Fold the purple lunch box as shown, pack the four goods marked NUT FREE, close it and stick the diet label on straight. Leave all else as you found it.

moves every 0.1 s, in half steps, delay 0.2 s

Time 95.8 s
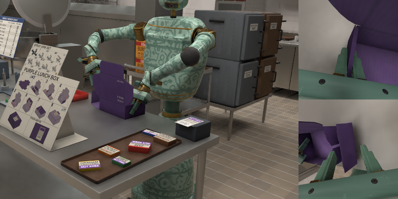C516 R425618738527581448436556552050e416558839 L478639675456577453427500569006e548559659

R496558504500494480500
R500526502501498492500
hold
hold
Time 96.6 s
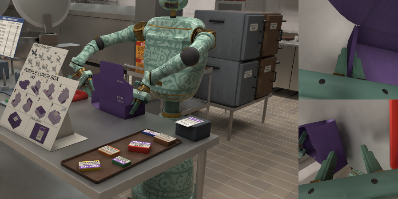C516 R422633740552570451449571549050e416569831 L478639675456577453427500569006e548559659

R548528456500500502504
R543518461
R539500465
R532478471498500498500
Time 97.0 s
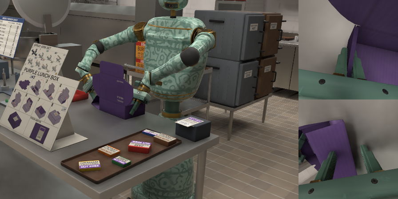C516 R433638729551571452449571549054e417575824 L478639675456577453427500569006e548559659

R522458480496500496500
R517452483
R524456480500500500500
R528468474507500509500
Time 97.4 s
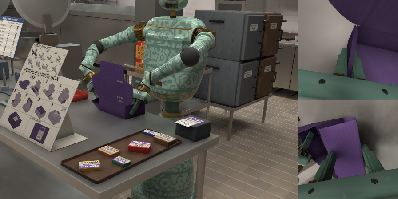C516 R439632723552569451450572548054e416575820 L478639675456577453427500569006e548559659

R530482472517500515500
R530490470524500524500
R532496473530500530500e493460417
R528504476535500537500
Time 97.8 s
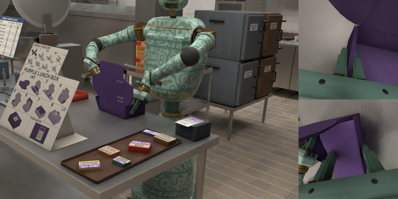C516 R445627718546578457444563554054e414570814 L478639675456577453427500569006e548559659

R522512482540500545500
R509522491538502557500
R498526498531504563495
R490524499508504551500
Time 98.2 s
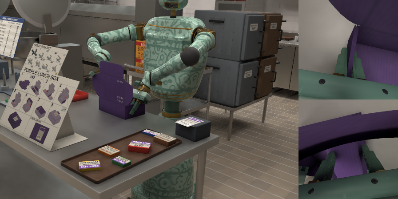C516 R450628713518597481430526567054e414561793 L478639675456577453427500569006e548559659

R486524497487502533494
R484526497478500524500
R480524496476500526494
R478522496475498534500
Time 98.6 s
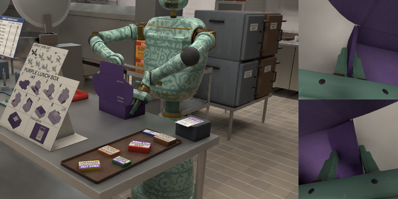C516 R448634712484597483428500569044e419558779 L478639675456577453427500569006e548559659

R476518494479498540496
R476512496481498541500
R478504498481496537492
R484500501484498519500
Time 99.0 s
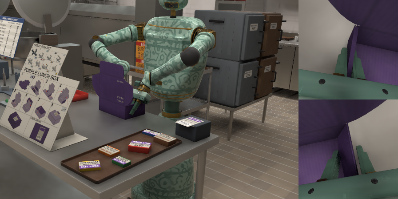C516 R443638711460585466428493569034e420563779 L478639675456577453427500569006e548559659

R490498503488500499483e491498515
R494500505491500491500
R498500502491500491494
R498500502491500493494
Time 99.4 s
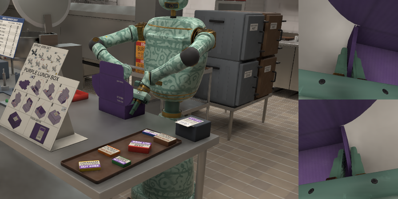C516 R440638711453577457428494569012e420566781 L478639675456577453427500568007e548559659

R498500502493500493500
hold
hold
hold
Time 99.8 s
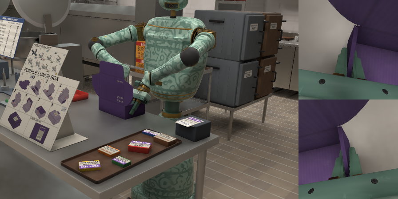C516 R440638711457577452427502569007e418566785 L478639675456577453427500568006e548559659

R496500504507500509500
R494500505517500517507
R492504505513500513500
R494510505505502506500
R496512504
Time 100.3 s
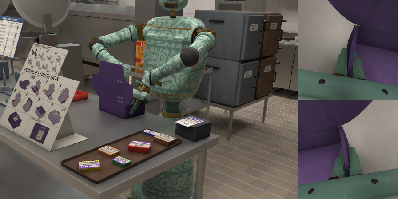C516 R440638711452576457427494568013e419566782 L478639675456577453427500569007e548559659

R496516504
R498520504
R498522502 L502500498500500502507
R498522500 L500500496496500500500
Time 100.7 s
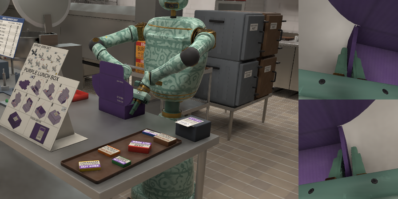C516 R440638711451576458427491568014e420566781 L478639675456577453427500568006e548559659

R500524500 L498498494494502496500
R498526500 L498500494493502491500
R498528500 L498500496491500491500
R496528502
